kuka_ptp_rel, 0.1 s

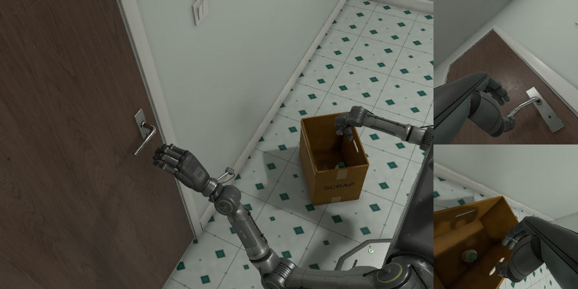R joints 0 39 92 14 -76 35, 477 -612 393, -26 -7 -96, 80 -57 -17, 42, tips 18 26 148, 25 86 149, 5 86 149, -15 87 145, -33 89 130. L joints 45 8 100 -25 -28 29, 858 195 1012, 99 1 -16, -16 -1 -99, 36, tips 18 -29 148, 25 -82 149, 5 -83 149, -15 -83 145, -33 -86 130. Torso joints 459. Camera 197 775 2151, 37 -48 -79, -86 -49 -10

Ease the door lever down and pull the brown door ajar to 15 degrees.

R: GRIP(42.2)
L: PTP_REL {A1 0.22, A2 -0.02, A3 -0.12, A4 0.04, A5 -0.10, A6 -0.07}
L: GRIP(36.3)
